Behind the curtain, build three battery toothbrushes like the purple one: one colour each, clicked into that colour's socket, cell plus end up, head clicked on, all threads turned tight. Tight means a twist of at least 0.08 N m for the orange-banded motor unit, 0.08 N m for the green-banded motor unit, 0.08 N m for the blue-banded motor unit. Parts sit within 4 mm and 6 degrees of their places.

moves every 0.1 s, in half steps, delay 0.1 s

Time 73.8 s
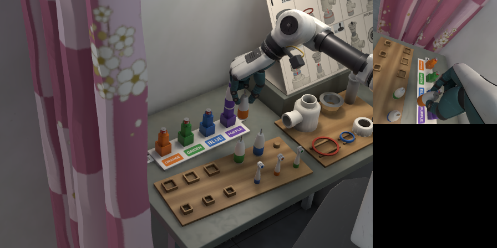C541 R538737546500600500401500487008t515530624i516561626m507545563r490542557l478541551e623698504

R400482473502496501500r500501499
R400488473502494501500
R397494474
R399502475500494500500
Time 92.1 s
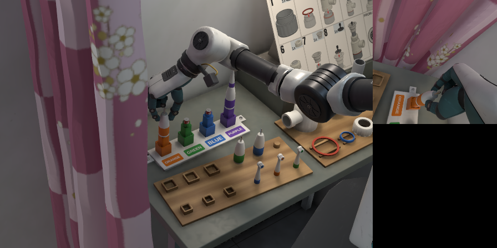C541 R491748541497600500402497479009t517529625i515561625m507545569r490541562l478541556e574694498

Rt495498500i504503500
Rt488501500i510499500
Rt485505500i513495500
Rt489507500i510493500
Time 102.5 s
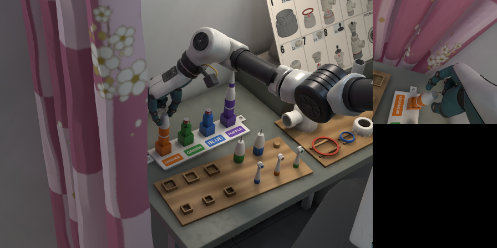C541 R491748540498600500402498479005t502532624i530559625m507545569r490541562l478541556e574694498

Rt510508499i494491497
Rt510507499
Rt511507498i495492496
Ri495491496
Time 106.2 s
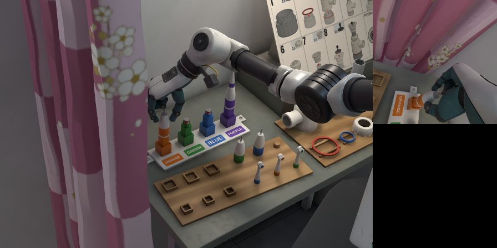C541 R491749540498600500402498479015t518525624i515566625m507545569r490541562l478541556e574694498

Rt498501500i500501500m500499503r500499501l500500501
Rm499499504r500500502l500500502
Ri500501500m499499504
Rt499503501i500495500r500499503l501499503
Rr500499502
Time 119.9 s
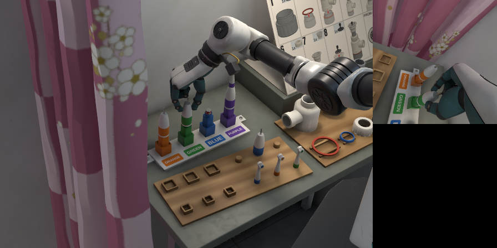C541 R505748550502600500402502479012t516527625i516563625m507545569r490541563l479540556e582692503

Rt493499500i506501500
Rt487503500i511497500
Rt486507500i513494500
Rt491508500i508493500
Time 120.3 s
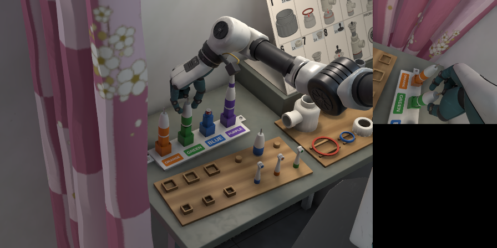C541 R505748550502600500402502479012t507527624i524563625m507545569r490541563l479540556e582693503

Rt500509500i501491500
Rt507511499i495489498
Rt510512498i493488496
Rt511508499i494491497
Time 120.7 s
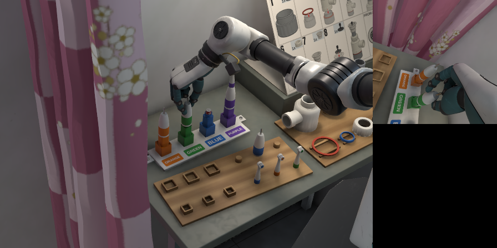C541 R505748550502600500402502479001t503534624i528555625m507545569r490541563l479540556e582692503

Ri495492497
Rt512508498i495492496
Ri495491495
Rt512510497i494491495
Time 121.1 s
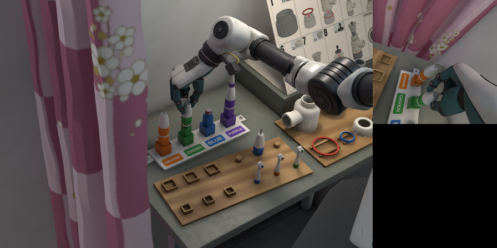C541 R505748550502600500402502479004t506532625i525557625m507545569r490541563l479540556e582692503

Rt512511496
Rt511513496i495489496
Rt510514496
hold
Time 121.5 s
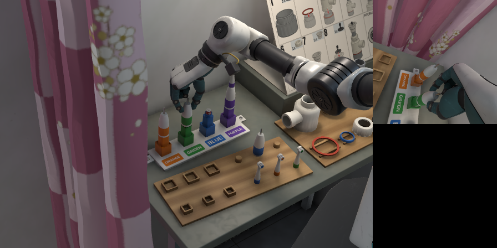C541 R505748550502600500402502479009t513529625i518560625m507545569r490541563l479540556e582692503

Rt503500500i499501500
Rt502497500i499504500
Rt500496499i499504499
Rt496498499i504503499
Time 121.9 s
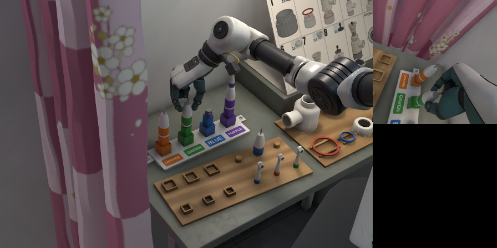C541 R505748550501600500402502479012t517527625i516563625m507545569r490541563l479540556e582693503

Rt489501500i510500500
Rt485505500i513495500
Rt488507500i511493500
Rt497509499i504492499
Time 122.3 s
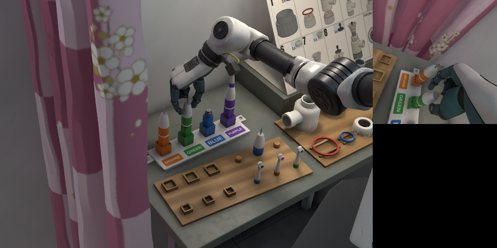C541 R505748550502600500402502479010t504528625i528562625m507545569r490541563l479540556e582693503

Rt505511499i497490498
Rt510512499i493488497
Rt511508500
Ri495492497
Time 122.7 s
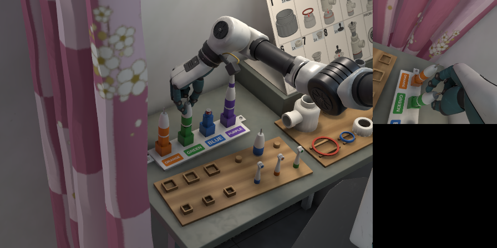C541 R505748550501600500402502479000t503534624i528555625m507545569r490541563l479540556e582692503

Rt511508498i495492496
Rt511509498i494492496
Rt512509497i494492496
Rt512510497i494491496
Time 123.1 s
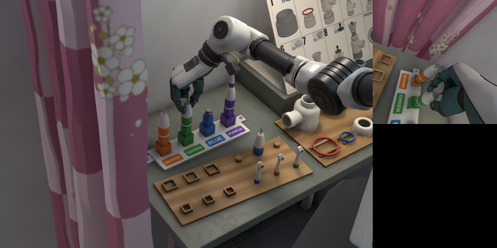C541 R505748550502600500402502479004t506532625i525557625m507545569r490541563l479540556e582692503

Rt512512496i495490496
Rt511513496i496489496
hold
Rt504501499i498501500
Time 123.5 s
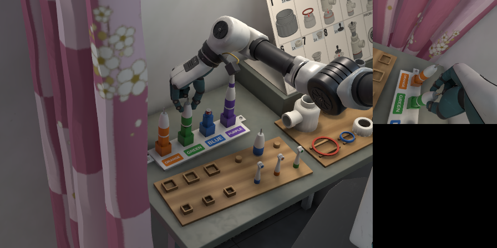C541 R505748550501600500402501479009t514529625i517560625m507545569r490541563l479540556e582692503

Rt502498499i498504500
Rt502497500i499505500
Rt499498500i502504500
Rt492500500i508501500
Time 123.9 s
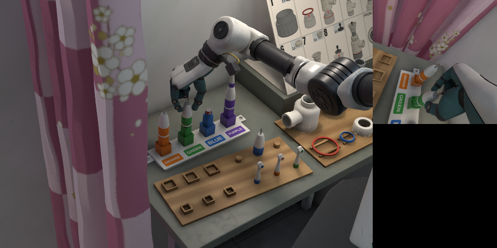C541 R505748550502600500402502479013t517526624i515564625m507545569r490541563l479540556e582693503

Rt486504500i512496500
R499496497t486507500i512493500
Rt493508499i507493499
Rt502509499i499491498
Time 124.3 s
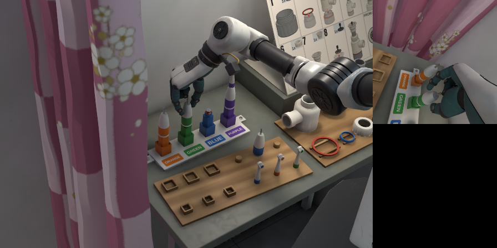C541 R505748550502600500402502479007t502530625i529560626m507545569r490541563l479540556e582692503

Rt508511499i494488497
Rt510512498i493488496
Rt511508499i495492497
Ri495492497
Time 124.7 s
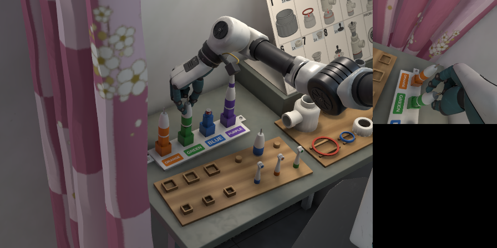C541 R505748550502600500402502479000t503535624i527555625m507545569r490541563l479540556e581692503

Rt512508498i495492496
Rt512509498i494492496
Rt512510497i494491496
Rt512511497i494491496
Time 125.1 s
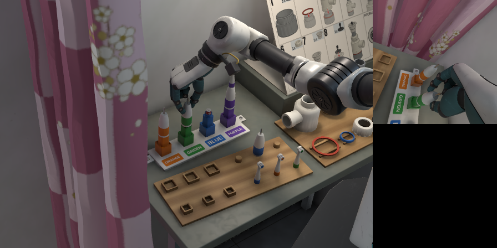C541 R505748550501600500402502479005t507531625i523558625m507545569r490541563l479540556e581692503

Rt512513496
Ri498489496
hold
Rt503499500i498502500
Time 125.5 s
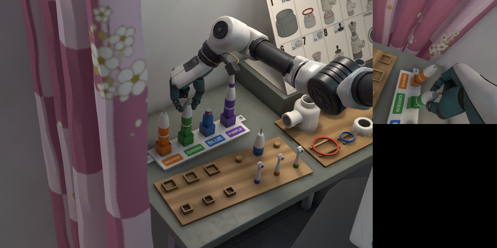C541 R505748550501600500402501479009t514529625i517560625m507545569r490541563l479540556e581692503

Rt502496499i498505499
Rt501497499i500505499
Rt495499500i505503500
Rt489502500i511499501
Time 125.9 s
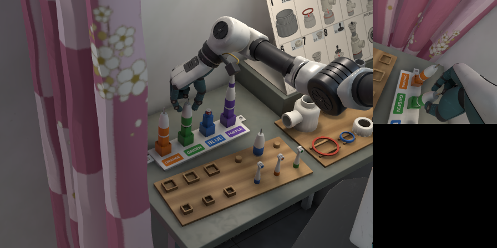C541 R505748550502600500402502479014t516525624i516564624m507545569r490541563l479540556e582692503

R501496498t486506500i513494500
Rt490508500i509492500
Rt498509500i502491499
Rt506511499i496489498
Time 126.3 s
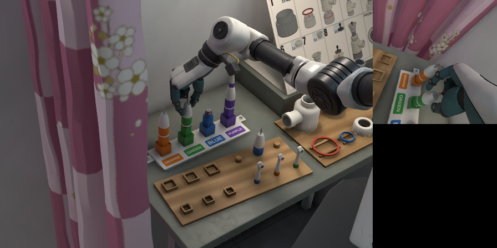C541 R505748550502600500402502479005t501531625i530559625m507545569r490541563l479540556e581692503

Rt510512498i493488496
Rt511508499i494491497
hold
Rt511507498i495492496
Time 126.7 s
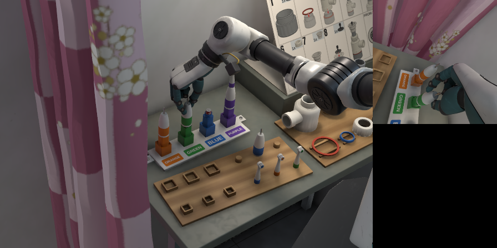C541 R505748550501600500402502479001t504534625i527556625m507545569r490541563l479540556e581692503

Rt511509498i494491496
Rt512509497i494491495
Rt512511496i494490495
Rt511512496i495490495
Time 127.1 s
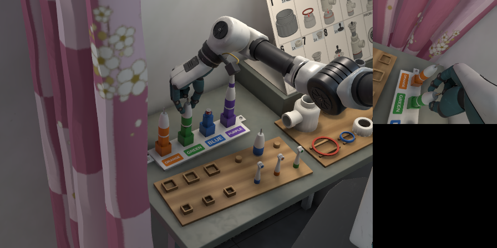C541 R505748550501600500402502479006t508530625i522558625m507545569r490541563l479540556e581692503

Rt510513496i496489496
Rt509514496
Rt504500499i499501500
Rt502497499i500504500
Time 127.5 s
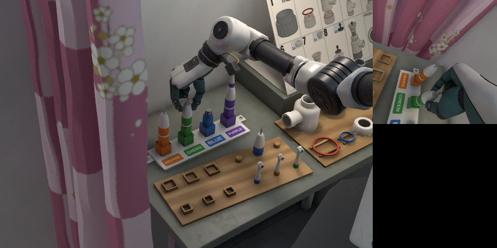C541 R505748550501600500402502479009t516529625i515561625m507545569r490541563l479540556e581692503

R502496494t501496500i500504500
Rt497498500i503503500
Rt490501500i508500500
Rt486505500i513496500
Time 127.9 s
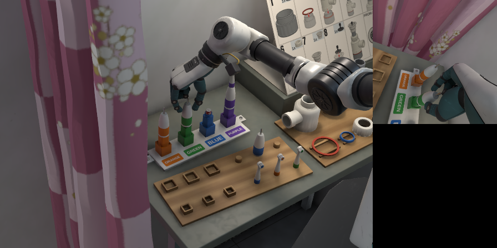C541 R505748550502600500402502479015t515525624i518565625m507545569r490541563l479540556e582693503

Rt487507500i512493500
Rt494508500i505492499
Rt503510499i498490498
Rt509512499i493488497
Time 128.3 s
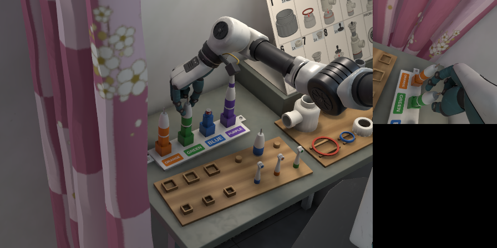C541 R505748550502600500402502479003t501533624i530557625m507545569r490541563l479540556e582692503

Rt512508499i494491497
hold
Ri495492496
Rt511509498i495492496
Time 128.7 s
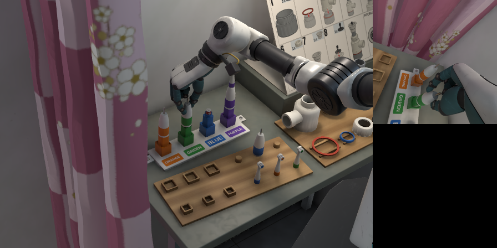C541 R505748550501600500402501479002t505533625i527556625m507545569r490541563l479540556e582692503

Rt511509497i494491496
Rt512510497i494491496
Rt512511496
Rt511513496i496489496
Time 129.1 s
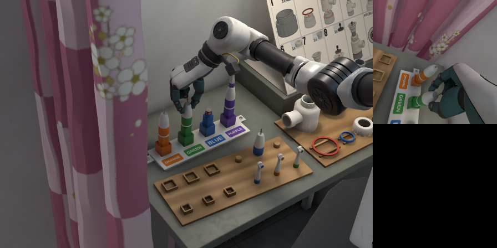C541 R505748550501600500402501479007t509530625i521559625m507545569r490541563l479540556e582692503

hold
Rt505501500i497501500
Rt503499500i499503500
Rt502497499i499505499
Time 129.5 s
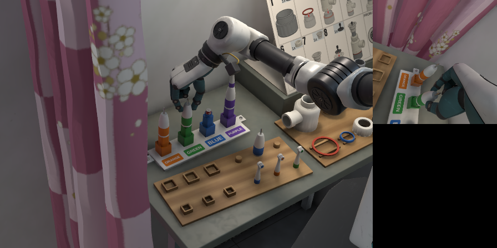C541 R505748550501600500402501479010t515528625i516561626m507545569r490541563l479540556e582692503

Rt500497499i501504499
Rt493499500i506501500
Rt487503500i511497500
Rt486507500i513494500
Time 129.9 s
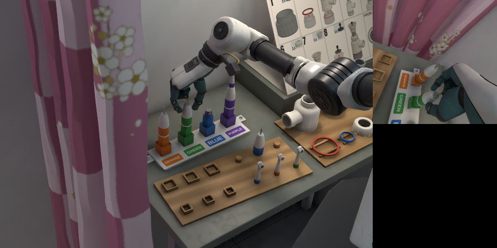C541 R505748550502600500402502479015t512525625i520565625m507545569r490541563l479540556e582693503

Rt491508500i508493500
Rt500509500i501491499
Rt508511499i495488497
Rt510512498i493488496
